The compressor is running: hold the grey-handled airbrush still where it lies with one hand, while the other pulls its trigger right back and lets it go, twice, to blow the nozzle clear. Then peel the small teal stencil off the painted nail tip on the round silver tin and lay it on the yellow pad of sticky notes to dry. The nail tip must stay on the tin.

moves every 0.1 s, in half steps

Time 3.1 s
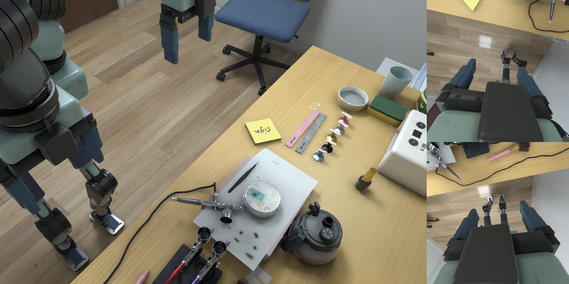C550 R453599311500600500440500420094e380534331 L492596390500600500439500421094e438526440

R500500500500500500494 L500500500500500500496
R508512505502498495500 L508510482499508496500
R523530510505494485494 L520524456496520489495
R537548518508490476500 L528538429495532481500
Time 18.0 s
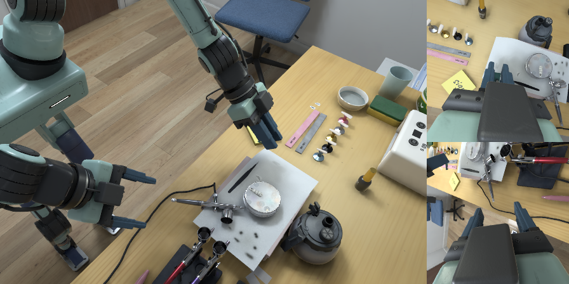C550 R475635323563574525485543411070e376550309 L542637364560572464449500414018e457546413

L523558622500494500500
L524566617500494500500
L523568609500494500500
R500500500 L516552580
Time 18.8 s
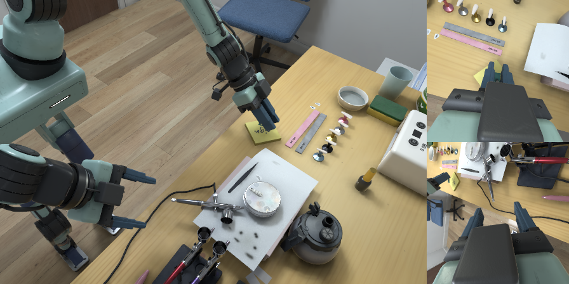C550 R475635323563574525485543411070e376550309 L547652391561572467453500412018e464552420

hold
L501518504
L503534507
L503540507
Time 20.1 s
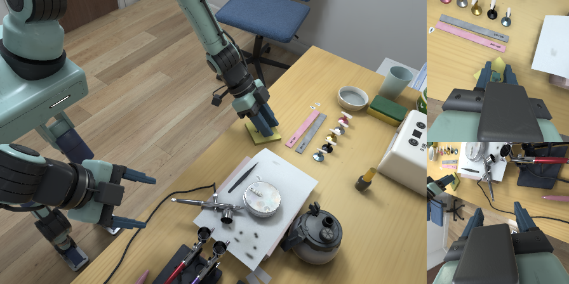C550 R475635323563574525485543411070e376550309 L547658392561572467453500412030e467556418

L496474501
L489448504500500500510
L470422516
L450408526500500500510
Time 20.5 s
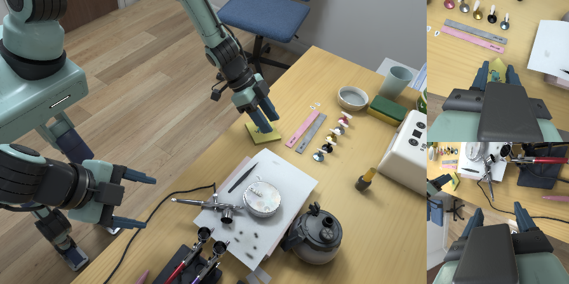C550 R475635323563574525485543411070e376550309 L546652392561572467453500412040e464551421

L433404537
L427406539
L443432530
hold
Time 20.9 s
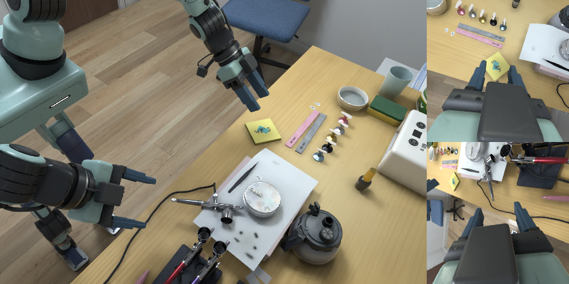C550 R475635323563574525485543411070e376550309 L536637398562572467453500412050e453537429

hold
hold
hold
hold
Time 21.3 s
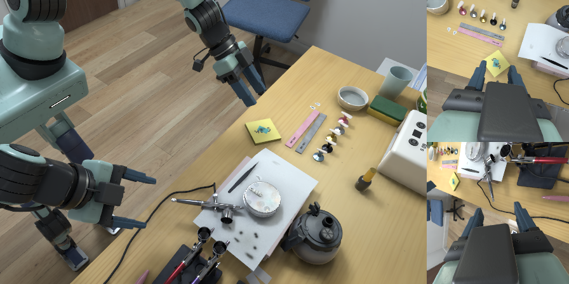C550 R475635323563574525485543411070e376550309 L534635399561572467453500412050e452536431

hold
hold
hold
hold
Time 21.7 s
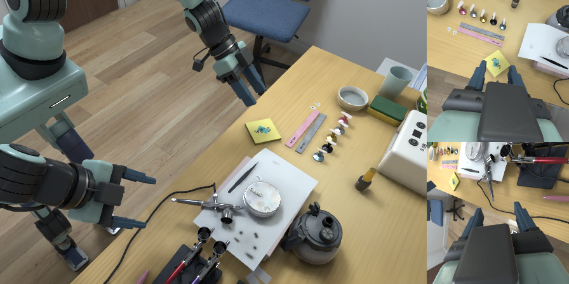C550 R475635323563574525485543411070e376550309 L534635399561572467453500412050e452536431

hold
hold
hold
hold
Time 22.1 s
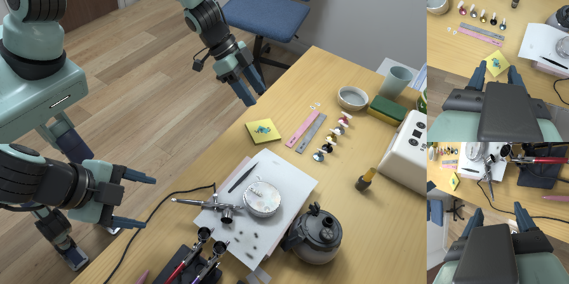C550 R475635323563574525485543411070e376550309 L534635399561572467453500412050e452536431

done
